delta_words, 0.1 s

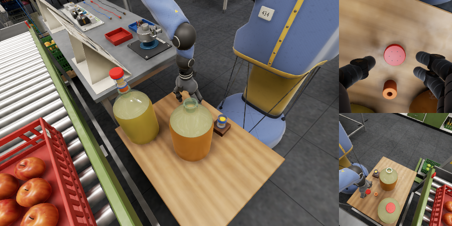R 18 648 574, 0 100 0, 79 0 -62, 70, tips 0 -47 176, 15 45 178, -15 45 179. Camera 708, -10 78 62, 99 12 0

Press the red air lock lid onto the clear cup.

R down 1 tipaway 0 close 1t500500500i500500500m500500500
